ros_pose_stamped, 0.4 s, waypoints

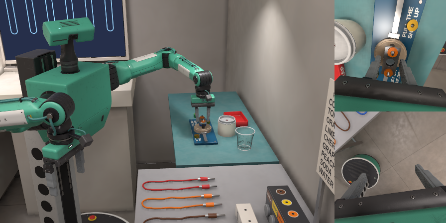R 424 -549 255, 0 0 -100, 0 -100 0, 110. L 525 368 72, 1 0 -100, -91 -41 -1, 42. Base. Camera 1022 -1252 812, -36 85 -38, 92 38 -2
right_pose: {position: {x: 0.4236, y: -0.5492, z: 0.2554}, orientation: {x: -1.000, y: 0.001, z: 0.001, w: 0.000}}
right_gripper: {position: 0.1100}
left_pose: {position: {x: 0.5248, y: 0.3684, z: 0.0717}, orientation: {x: -0.840, y: 0.543, z: -0.001, w: 0.003}}
left_gripper: {position: 0.0417}
base: {forward: 0.0000, left: 0.0000, turn_left: 0.000}

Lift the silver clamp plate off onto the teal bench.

right_pose: {position: {x: 0.4244, y: -0.5494, z: 0.2550}, orientation: {x: -1.000, y: 0.001, z: 0.000, w: 0.000}}
left_pose: {position: {x: 0.5247, y: 0.3679, z: 0.0750}, orientation: {x: -0.839, y: 0.544, z: 0.001, w: 0.000}}
left_gripper: {position: 0.0000}
base: {forward: 0.0001, left: 0.0004, turn_left: -0.001}
